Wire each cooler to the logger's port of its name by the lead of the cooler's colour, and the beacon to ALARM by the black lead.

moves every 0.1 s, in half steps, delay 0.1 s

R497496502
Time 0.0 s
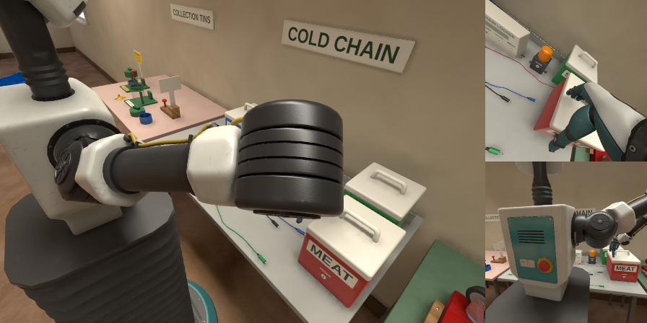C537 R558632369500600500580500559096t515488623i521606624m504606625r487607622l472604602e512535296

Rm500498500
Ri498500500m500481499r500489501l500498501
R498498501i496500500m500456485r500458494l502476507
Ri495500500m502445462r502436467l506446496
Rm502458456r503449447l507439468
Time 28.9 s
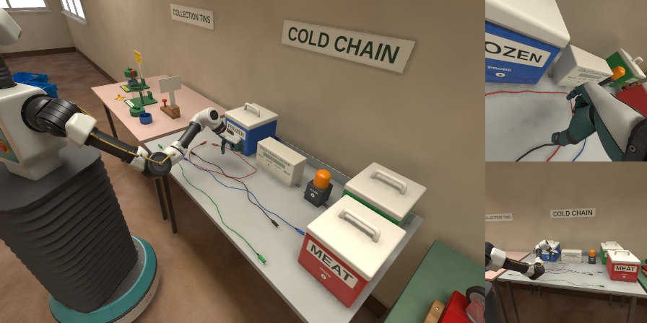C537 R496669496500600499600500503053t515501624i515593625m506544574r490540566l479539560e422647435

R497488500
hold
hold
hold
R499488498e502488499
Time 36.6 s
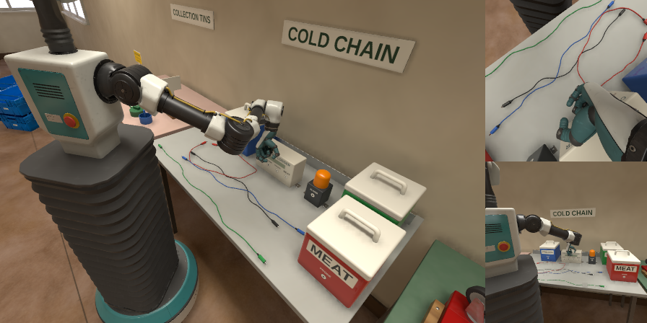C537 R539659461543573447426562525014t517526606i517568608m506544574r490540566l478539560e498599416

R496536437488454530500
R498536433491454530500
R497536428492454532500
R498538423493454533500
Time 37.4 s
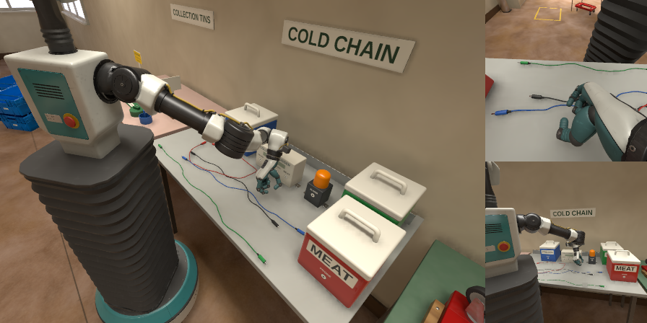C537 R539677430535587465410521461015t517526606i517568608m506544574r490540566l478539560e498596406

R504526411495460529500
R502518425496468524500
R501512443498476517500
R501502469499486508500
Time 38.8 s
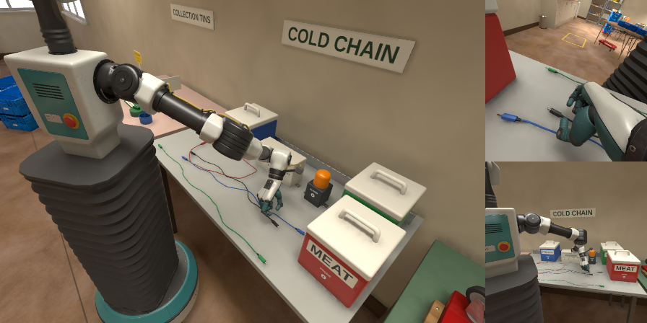C537 R540684411524593472423501436015t517526606i517568608m506544574r490540566l478539560e497593400

hold
R499504496500502500500
R503522490500506500500
R503536485498508501500
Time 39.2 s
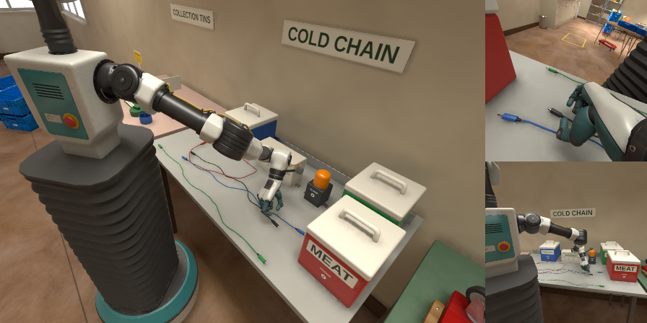C537 R540684410524593472423501436015t517526606i517568608m506544574r490540566l478539560e496594400

R500538484498508501500
R499532488500506500500
R499522496499504498500
R497514500
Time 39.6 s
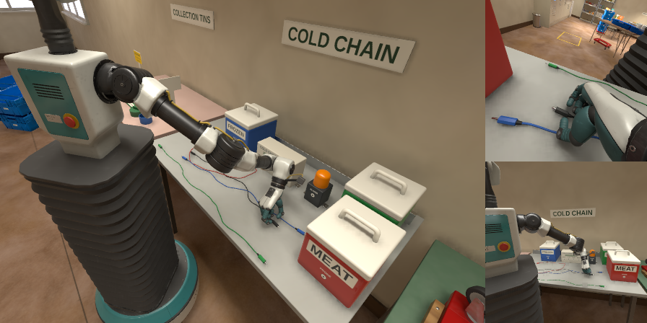C537 R541692407521593470420500441015t517526606i517568608m506544574r490540566l478539560e491608404

R494508502
R496502501
hold
hold
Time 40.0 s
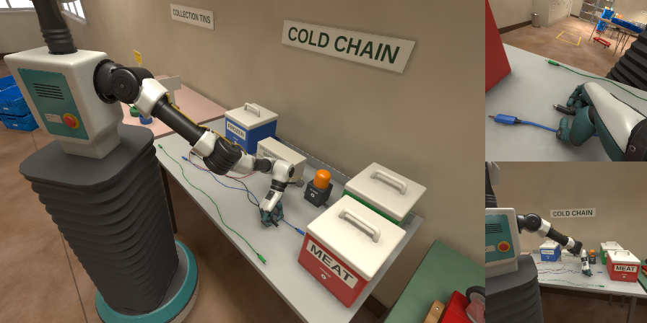C537 R541695407522593469419500441014t517526606i517568608m506544574r490540566l478539560e489612406

Rt501505500i501495500
R497494500
Ri500495500
Rt500503500i501495500
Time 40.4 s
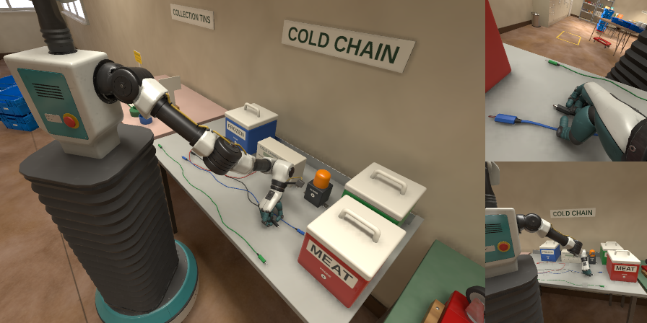C537 R541695407522593470419500441009t518530606i518563608m506544574r490540566l478539560e489612406

R496496501i501495500
Rt500502500i501495500
Rt499503500i500495500
Rt499504500i500495500
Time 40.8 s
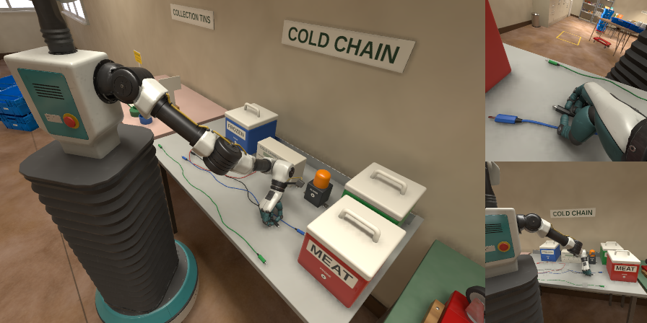C537 R541695407522593469419500441004t518532607i519558608m506544574r490540566l478539560e489612406

Rt500502499i500497499
Rt501507496i502492495m500500497r500500498l501501498
Rt501512493i502488492r500500497
R497492502t501513493i502487492m500500497l501500497
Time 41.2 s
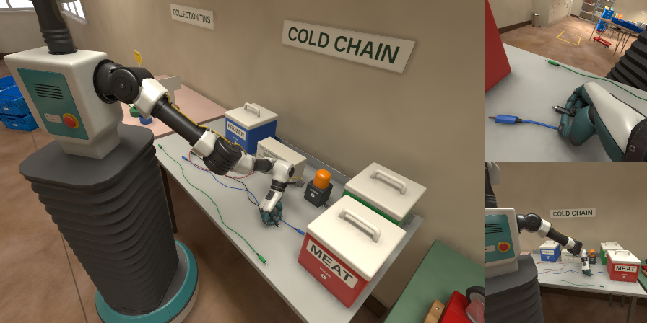C537 R541695407522593469419500441001t518534606i519556608m506544573r490540565l479539559e489612406

R496488501m500500497r500500497l501500497
R497482500m500500497r500500497
R497476500t502509496i498492496m500500497r500500497l500500498
R498470501t502505498i498495498m500500497r500500497l500500498
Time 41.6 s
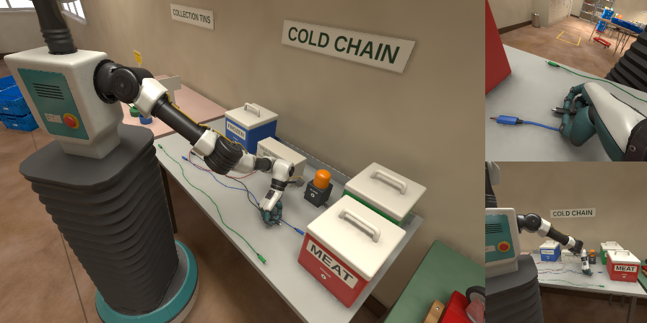C537 R541694407522593469419500441000t516534606i522555608m506544569r490540561l479540555e489610405

R498466501m500500497l500500498
R498466501i500494496m500500497r500501497l500501498
R496476501m500500497l500501498
R496486501
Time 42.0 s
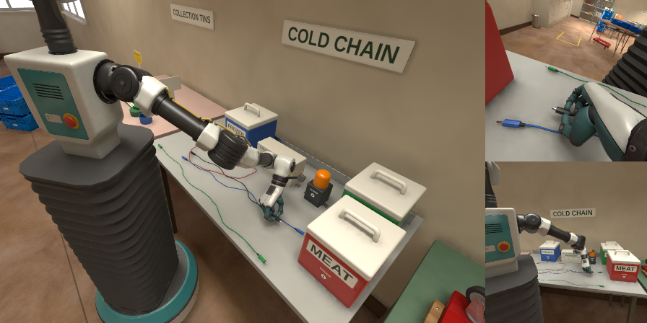C537 R541688407522593469419500441001t517534607i519556608m506544565r490541558l479540553e493603402

hold
Rt500506496i501493496m500501498r500501499l500501499
Rt500507496i501492496
Rm500501499
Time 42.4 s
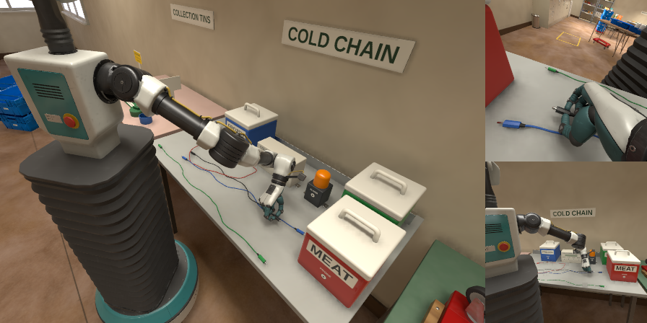C537 R541687407522593469419500441001t517534606i519556608m506545563r490541557l478541552e494601401

Rr499501499
R497492502t501508496i502490495
R497476512501506494500t502511494i503488492
R494462528502512486500t502512494i503487492r500501500
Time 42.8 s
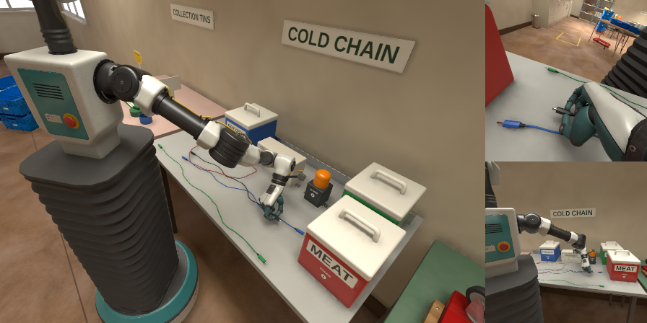C537 R541687407522593469419500442001t516534606i519556608m506545562r490542556l478542551e494600401

R488474550506526475500t502513493i503486491
R484494571507538467500t501514492
R482502578507544464500t502515492i504485490
R482500575507546464500i503485490
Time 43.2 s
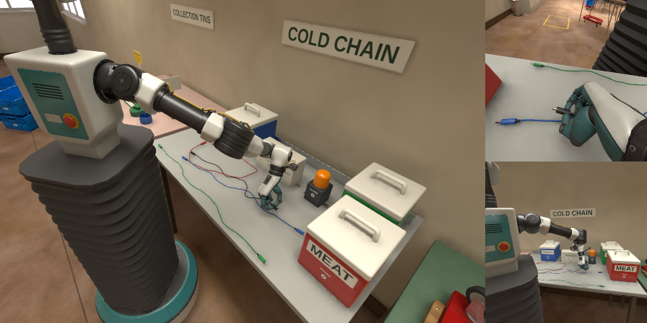C537 R540684419533588466410519460001t516534606i519556608m506545562r490543556l478542551e497593402

R484496571507546464500t502516491i503484489
R483496566506548465500t502514492i503485490r500500499
R481492560504550466500t501509495i502489494m500500499l500500499
R482490558504550466500t501508496i501491495
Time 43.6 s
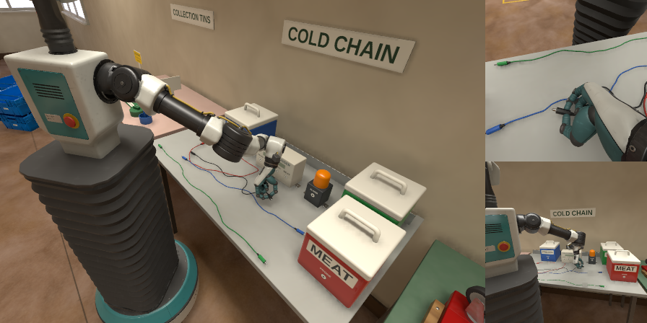C537 R537683433542580456410543493001t515534606i519555608m506545562r490543556l478542551e496597404

R482488552504548469500
R483488546504550469500i502490494m500500501
R482488542504550469500
R482488539503552472500
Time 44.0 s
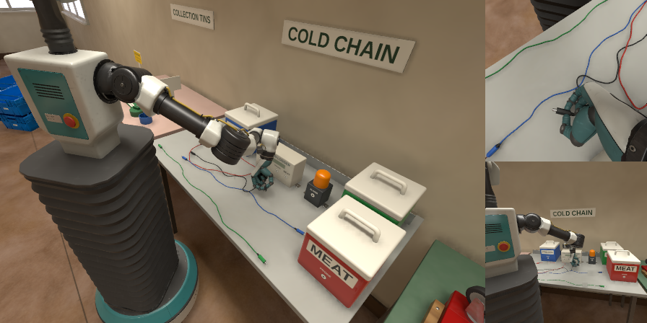C537 R534681443541571443426562525001t515534606i519556608m506545562r490543555l478542550e495601406

R483486536503552472500
R483488534503552472500
R483490531503550472500
R484490528506552472500
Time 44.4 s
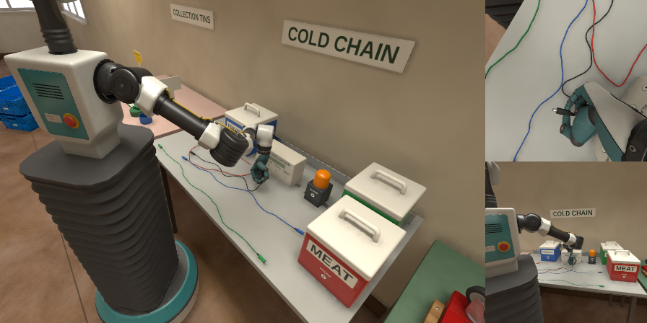C537 R531679450530565430455574549001t515534606i519556608m506545563r490543555l478542550e494604407

R484490525506552472500
R484492522505552473500t501509495i502489493
R483494521506552475500
R485494520507552474500
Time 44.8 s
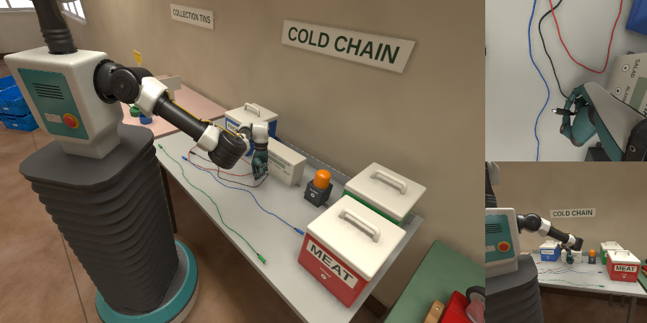C537 R527678455515563424491577563001t514534606i522555608m506545563r490543555l478542550e492606407

R486496518509552473500t503508496i497494496
R488498517507552474500
R488498517510554474500
R488498517510554474500i500491495
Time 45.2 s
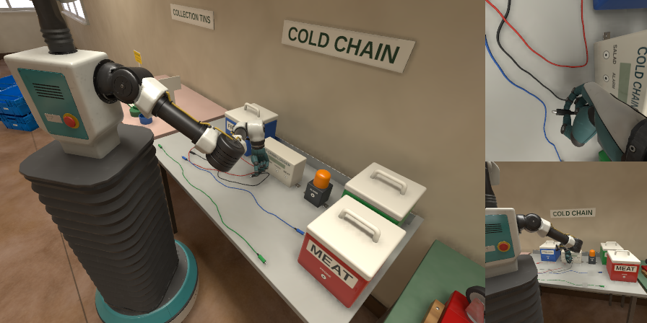C537 R524678459498566425530572563001t514535606i520556608m506545563r490543555l478542550e491609407

R490498513510552474500
R490500513513550475500
R491500512513552475500
R490502510514552476500
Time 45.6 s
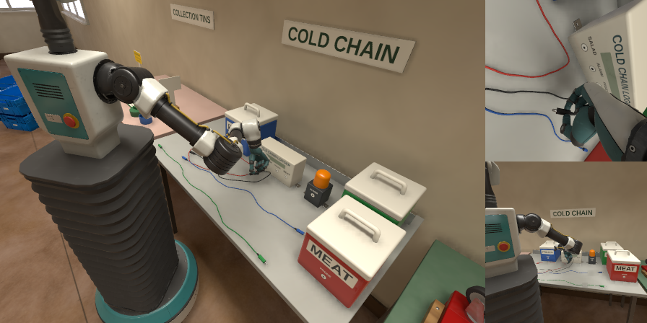C537 R522679462485574435565557550001t514535606i519556608m506545563r490543555l478542550e489612406

R493502511516552475500
R495502509516552475500
R495502509517550476500
R493500508520550477500
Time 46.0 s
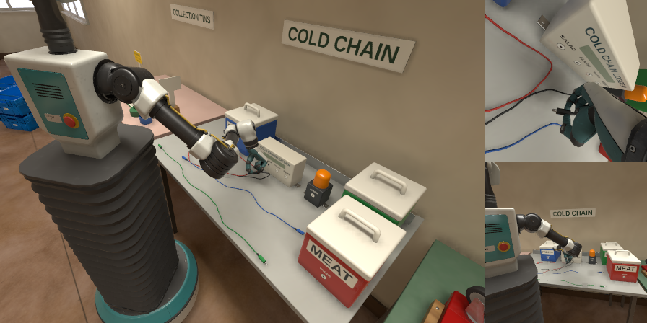C537 R521680465477584451588539526001t514535606i519556608m506545563r490543555l478542550e486615405

R495502507520550477500
R497502505520550477500
R497500505521550478500
R497500505523550477500
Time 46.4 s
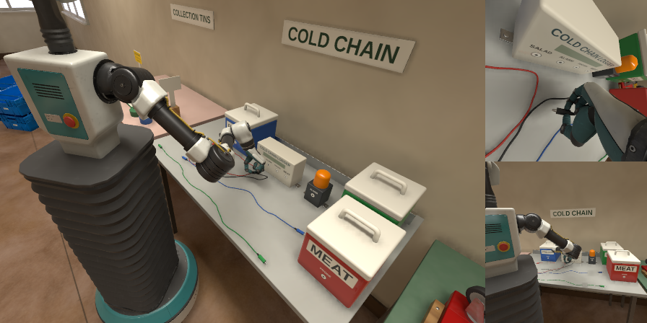C537 R520681467478594473598522496001t514535606i519556608m506545563r490543555l478542550e483617404

R497500505523550477500
R495500504524550479500
R497500502524548479500
R496500501524548479500
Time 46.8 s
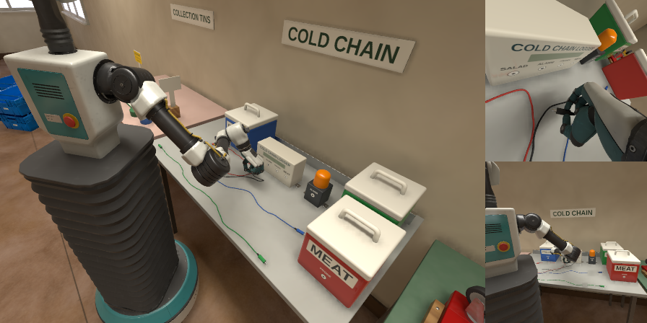C537 R520682469489599496592509463001t514535606i519556608m506545563r490543555l478542550e480621402

R494498499527548479500
R494498499527548479500
R496498498525546480500
R497498500523542484500
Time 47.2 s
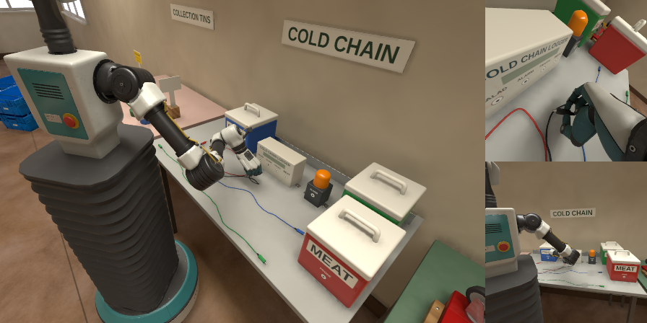C537 R520682469506599516575506435001t514535606i519556608m506545563r490543555l478542550e475624401

R503500508519532488500
R509504518513522490500
R513506523508512494500
R513506520t502507496i502490494
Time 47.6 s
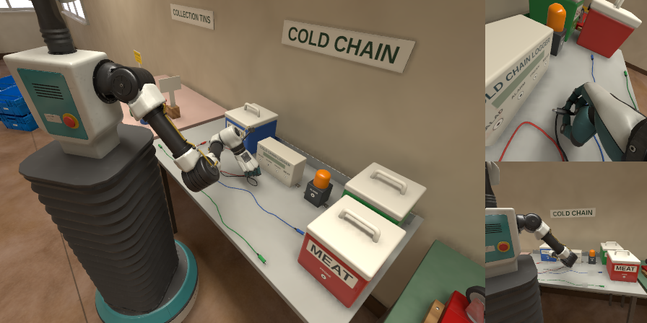C537 R522683471519595525561509421001t514535606i519556608m506545563r490543555l478542550e471628403

R510502513
R503500508
R501498504i498492495
hold
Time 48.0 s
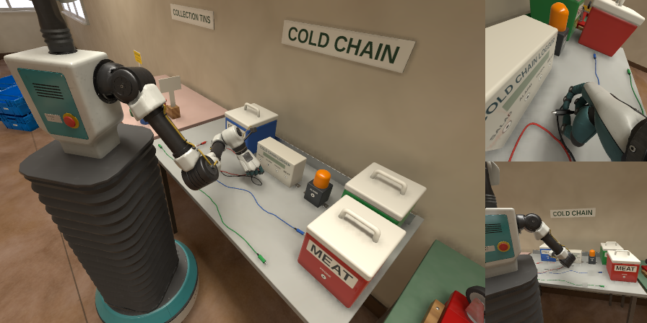C537 R524684474520595526560509421000t514535606i523555607m506545563r490543555l478542550e470630406

R498498501499502498500
hold
R498498501500500500500i501490494
R498496501
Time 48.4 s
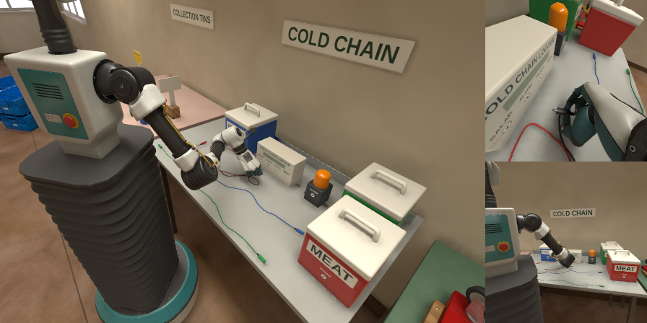C537 R524684474520595525559509420001t514535606i519556608m506545563r490543555l478542550e470631407

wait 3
R498498501
hold
hold
R498498501
hold
hold
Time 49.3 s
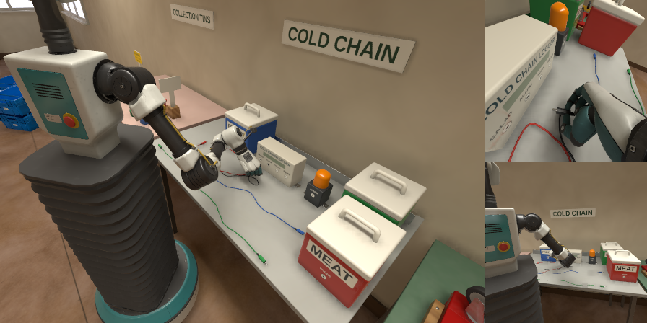C537 R524684474520595526560509420001t514535606i519556608m506545563r490543555l478542550e470631407

R509496508500504500500
R518496516502508499500
R522498521500508497500
R518498519500508497500
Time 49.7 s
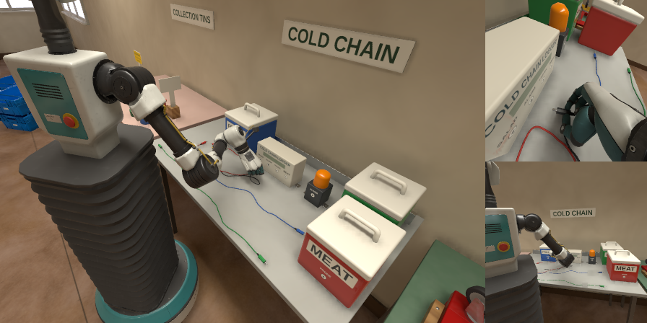C537 R527684475521594525557509418001t514535606i519556608m506545563r490543555l478542550e470631410

R514498517500506500500
R514498515500506500500
R513496513500506497500
R511496511500506497500
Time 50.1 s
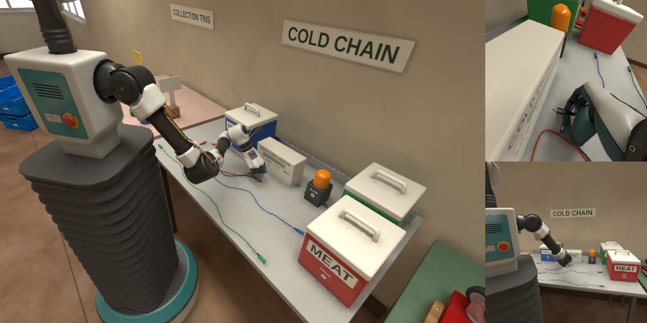C537 R531684479523594524553509416001t514535606i519556608m506545563r490543555l478542550e470632416

R510496510
R506498508500502500500
R505498506500502500500
R504498505
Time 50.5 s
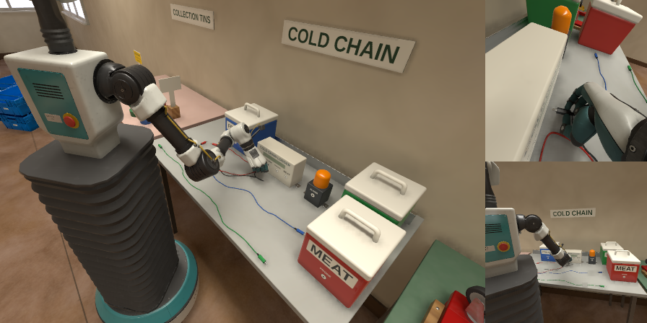C537 R533684481524594524551509414001t514535606i519556608m506545563r490543555l478542550e470633420

R501496504502502499500t500507497
R498496501
hold
hold
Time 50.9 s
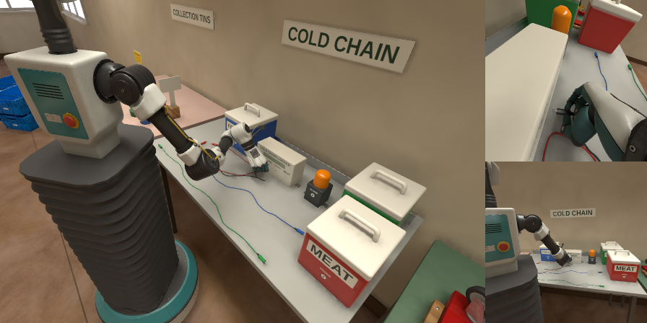C537 R534684481525594524550509414001t513534606i519556608m506545563r490543555l478542550e470633421

hold
hold
hold
hold
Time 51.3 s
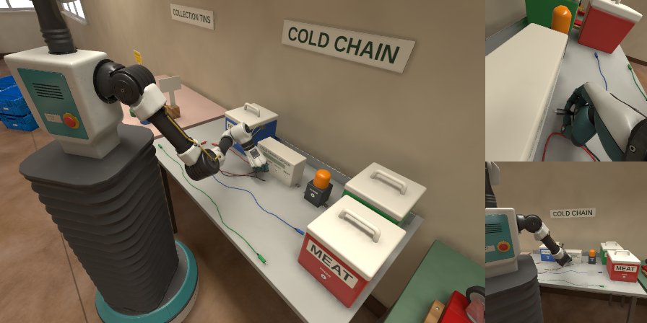C537 R534684481525594524550509414001t513535606i519556608m506545563r490543555l478542550e470633421

R497496500497506505500
R496496498493510508500
R494494499495512509500
R494494499496510508500
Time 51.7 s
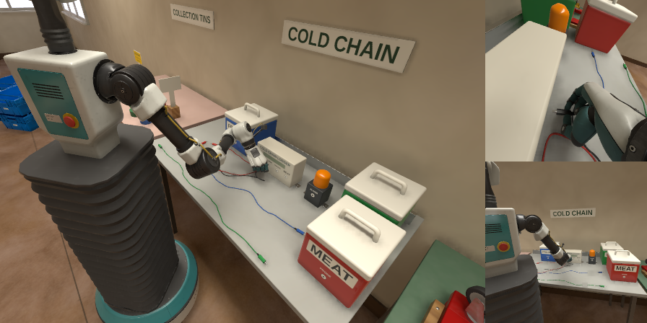C537 R533684481522595520545508411001t513535606i519556608m506545563r490543555l478542550e470633423

R497496500497508505500
R497496500495506504500
hold
hold
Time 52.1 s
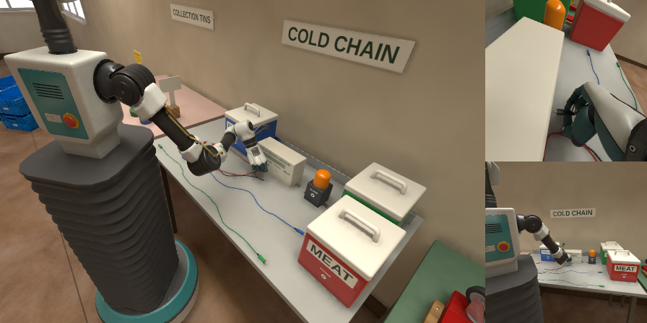C537 R533684480519597517540508409001t513535606i519556608m506545563r490543555l478542550e471633427

hold
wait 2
R501498502503500498500
R502498503503502498500
R505498503
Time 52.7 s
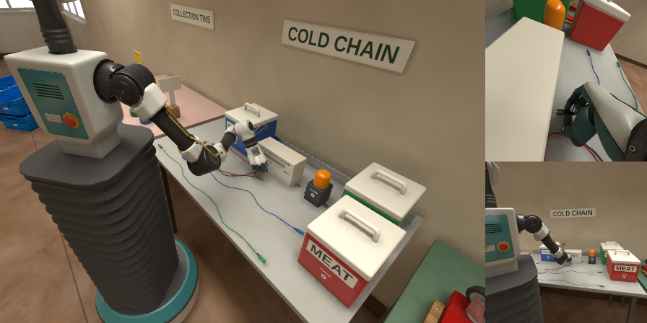C537 R533684481520596518540508409001t513535606i519556608m506545563r490543555l478542550e471633427

R505496506
R506496508502500499500
R505496506
R504498505
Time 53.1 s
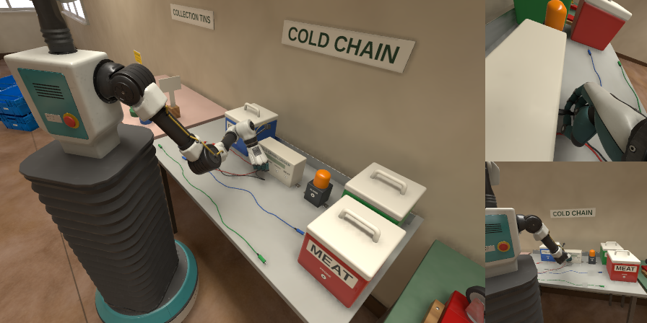C537 R535684482521596518539509409001t513535606i519556608m506545563r490543555l478542550e471632428

R504496505
R504496505
R504496505
hold
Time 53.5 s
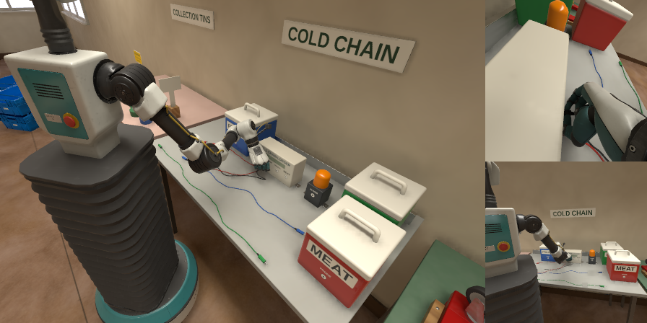C537 R536684483521596518539509409001t512535606i519556608m506545563r490543555l478542550e471632430

Rt504509496i503488493
Rt504511495i503486491
Rt505513493i504485489
R500498503t505517491i504482487l501500501
